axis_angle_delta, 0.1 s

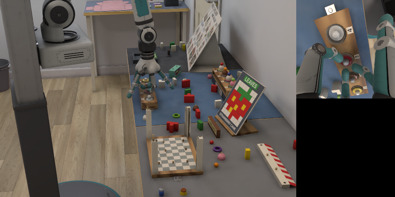R 403 -32 46, 0 0 -100, -7 100 0, 27, tips 0 -22 132, 102 -34 138, 14 17 132, -13 17 133, -102 -33 139. Base. Camera -121 -1567 756, 29 86 -42, 94 -33 -3

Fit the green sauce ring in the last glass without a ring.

position: 0.0 0.0 0.0; gripper: 3.8; thumb: 0.0 -0.6 0.0; index: 0.5 -0.1 -0.4; middle: 0.3 0.6 0.0; ring: -0.4 0.6 0.0; little: -0.7 -0.2 -0.5
base: 0.0 0.0 0.0
